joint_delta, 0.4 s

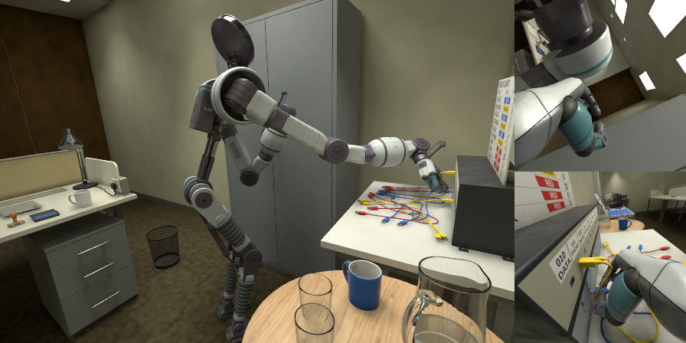R joints 73 12 9 38 -49 -104 153, 808 -607 839, 19 -57 -80, -95 -32 0, 0, tips 24 44 133, 27 74 135, 9 56 79. L joints 37 -1 -34 137 -148 -111 105, 314 237 1276, 17 97 18, 98 -18 1, 7, tips 24 -39 133, 26 -78 136, 9 -54 93. Torso joints 493. Base. Camera -336 -1247 1251, 38 89 -24, 91 -40 -7

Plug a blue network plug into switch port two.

R511503500479501508505499t503518490i504481489m500500500 L500500500499500500500499t500500500i500500499m500500499 B500500500
